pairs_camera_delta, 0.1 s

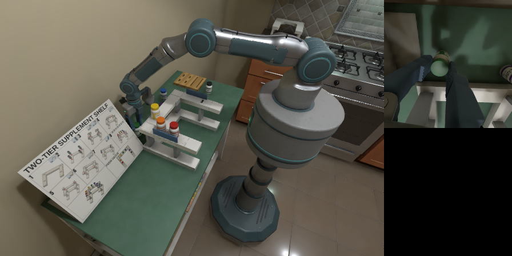R -284 -25 1081, -4 69 72, 63 -54 55, 34. Base. Camera 844, 4 -69 -72

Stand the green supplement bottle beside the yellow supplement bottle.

position x=+0 y=-10 z=-10 rotation rx=-0.1 ry=+0.1 rz=-0.1 grip=-9 | base forward=+0 left=+0 turn_left=+0.0
